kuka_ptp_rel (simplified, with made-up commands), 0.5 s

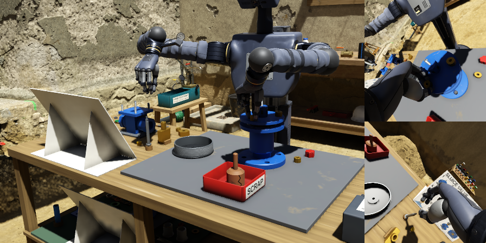R joints 111 66 -94 111 -101 72 -138, 542 -290 247, 0 0 -100, 100 9 1, 22, tips 15 29 124, 24 65 125, 6 65 125, -10 40 66, -22 39 60. L joints 93 19 -83 47 123 -110 -105, 576 127 191, 0 -1 -100, 79 61 0, 16, tips 17 -30 124, 24 -61 126, 5 -59 125, -10 -43 55, -22 -41 51. Torso joints 678. Camera 1776 532 536, -84 -47 -27, -48 88 -5

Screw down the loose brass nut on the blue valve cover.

R: PTP_REL {A1 -0.04, A2 0.05, A3 -0.01, A4 -0.07, A5 0.03, A6 -0.07, A7 -0.11}
R: GRIP(22.0)
L: PTP_REL {A1 0.12, A2 -0.29, A3 -0.04, A4 -0.29, A5 -0.16, A6 -0.42, A7 -0.32}
L: GRIP(32.4)
L: SET_thumb({thumb_x 1.2, thumb_y 8.8, thumb_z 0.7})
L: SET_index({index_x 0.6, index_y -10.9, index_z 0.4})
L: SET_middle({middle_x 0.3, middle_y -12.3, middle_z 0.8})
L: SET_ring({ring_x 0.1, ring_y 0.9, ring_z 2.9})
L: SET_little({little_x -0.6, little_y 0.6, little_z 1.1})
